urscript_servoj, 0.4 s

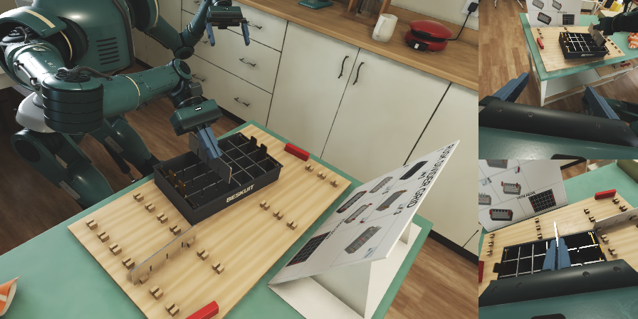R joints 102 41 -107 127 -135 104 118, 480 -226 144, 66 -46 -59, -57 -82 0, 2. L joints 18 45 25 130 -84 97 -15, 377 256 228, 46 -69 -56, -83 -55 0, 110. Torso joints 294. Base. Camera 625 -815 633, -11 77 -63, 96 24 12
servoj([1.7731, 0.7206, -1.8704, 2.2123, -2.3632, 1.8218, 2.0615]) # right
rq_move(250) # right
servoj([0.3086, 0.7814, 0.4281, 2.2741, -1.4630, 1.6911, -0.2553]) # left
rq_move(0) # left
set_torso([0.294])
set_base([0.000, 0.000, 0.0000])

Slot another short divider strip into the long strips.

servoj([1.7597, 0.6962, -1.9261, 2.1989, -2.3833, 1.8020, 2.1172]) # right
rq_move(255) # right
servoj([0.3082, 0.7806, 0.4289, 2.2739, -1.4625, 1.6912, -0.2559]) # left
